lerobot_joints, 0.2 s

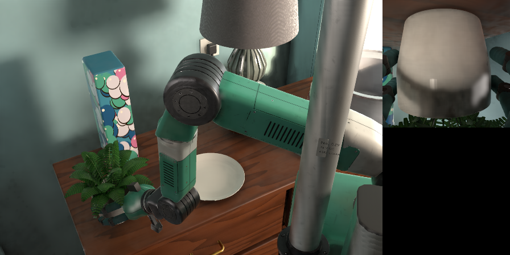R joints -93 65 112 21 -59 -91, 103 632 56, 26 84 -48, -95 30 0, 97, tips 18 -57 147, 18 56 147, -18 57 147, -18 -62 147. Torso joints 888. Camera -549 175 854, 76 27 -60, 30 -95 -4
{"j1.pos": -93.1, "j2.pos": 65.5, "j3.pos": 111.7, "j4.pos": 21.3, "j5.pos": -58.7, "j6.pos": -91.0, "grip.pos": 77, "thumb_x.pos": 18.4, "thumb_y.pos": -57.3, "thumb_z.pos": 146.8, "index_x.pos": 18.4, "index_y.pos": 55.7, "index_z.pos": 146.8, "middle_x.pos": -18.4, "middle_y.pos": 56.7, "middle_z.pos": 147.0, "ring_x.pos": -18.4, "ring_y.pos": -62.0, "ring_z.pos": 146.7, "t1.pos": 888.4}

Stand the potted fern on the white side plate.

{"j1.pos": -93.2, "j2.pos": 65.5, "j3.pos": 111.7, "j4.pos": 21.3, "j5.pos": -58.8, "j6.pos": -91.0, "grip.pos": 76, "thumb_x.pos": 18.4, "thumb_y.pos": -63.0, "thumb_z.pos": 146.7, "index_x.pos": 18.4, "index_y.pos": 52.2, "index_z.pos": 146.7, "middle_x.pos": -18.4, "middle_y.pos": 52.8, "middle_z.pos": 147.0, "ring_x.pos": -18.4, "ring_y.pos": -64.4, "ring_z.pos": 146.7, "t1.pos": 888.4}
